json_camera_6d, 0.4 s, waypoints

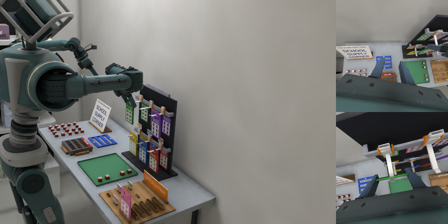R -198 -48 1716, 34 74 58, 58 32 -75, 74. L -401 -204 1831, 48 74 47, 34 34 -88, 40. Base. Camera 866, 7 -94 -34
{"right": {"position": [-0.198, -0.048, 1.716], "rotation": [0.742, -0.587, 0.323, 0.579, 0.319, -0.751], "gripper": 0.074}, "left": {"position": [-0.401, -0.204, 1.831], "rotation": [0.807, -0.584, 0.087, 0.338, 0.336, -0.879], "gripper": 0.040}, "base": [0.000, 0.000, 0.000]}

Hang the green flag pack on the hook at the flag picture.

{"right": {"position": [-0.177, -0.049, 1.731], "rotation": [0.744, -0.588, 0.318, 0.574, 0.318, -0.755], "gripper": 0.070}, "left": {"position": [-0.401, -0.205, 1.832], "rotation": [0.807, -0.584, 0.086, 0.337, 0.336, -0.879], "gripper": 0.040}, "base": [0.001, 0.000, 0.001]}
